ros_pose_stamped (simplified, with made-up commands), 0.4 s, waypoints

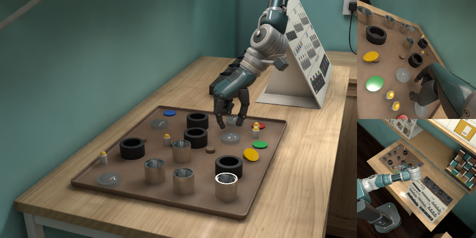R 267 -496 33, 0 0 -100, 81 -58 0, 17, tips 15 25 124, 15 69 126, 6 44 75, -10 40 67, -21 39 60. Base. Camera 1167 64 494, -71 -58 -39, -62 78 -3
pose: {position: {x: 0.2673, y: -0.4964, z: 0.0329}, orientation: {x: 0.890, y: 0.456, z: 0.000, w: 0.002}}
gripper: {position: 0.0165}
thumb: {thumb_x: 0.0151, thumb_y: 0.0245, thumb_z: 0.1241}
index: {index_x: 0.0152, index_y: 0.0686, index_z: 0.1257}
middle: {middle_x: 0.0061, middle_y: 0.0436, middle_z: 0.0746}
ring: {ring_x: -0.0097, ring_y: 0.0403, ring_z: 0.0666}
little: {little_x: -0.0214, little_y: 0.0389, little_z: 0.0600}
base: {forward: 0.0000, left: 0.0000, turn_left: 0.000}

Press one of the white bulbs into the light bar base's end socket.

pose: {position: {x: 0.2667, y: -0.4976, z: 0.0622}, orientation: {x: 0.890, y: 0.456, z: 0.000, w: 0.002}}
gripper: {position: 0.0171}
thumb: {thumb_x: 0.0147, thumb_y: 0.0239, thumb_z: 0.1248}
index: {index_x: 0.0150, index_y: 0.0688, index_z: 0.1257}
middle: {middle_x: 0.0060, middle_y: 0.0436, middle_z: 0.0747}
ring: {ring_x: -0.0098, ring_y: 0.0403, ring_z: 0.0662}
little: {little_x: -0.0213, little_y: 0.0389, little_z: 0.0601}
base: {forward: 0.0001, left: -0.0001, turn_left: 0.000}
